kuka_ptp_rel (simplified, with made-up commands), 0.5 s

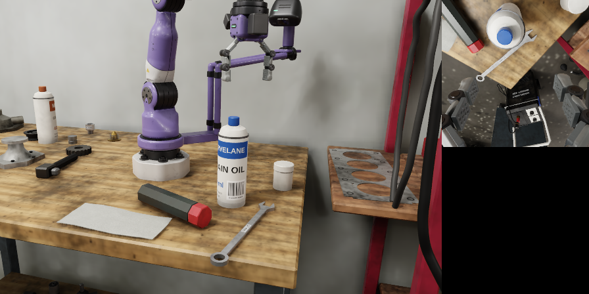R joints -17 4 83 1 93 19, 278 82 1267, 0 0 -100, 7 100 0, 78. Camera 874 -303 1327, -84 47 -27, 48 88 2

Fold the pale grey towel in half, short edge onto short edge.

PTP_REL {A1 13.88, A2 -7.11, A3 13.89, A4 -0.31, A5 -6.90, A6 4.61}
GRIP(66.6)
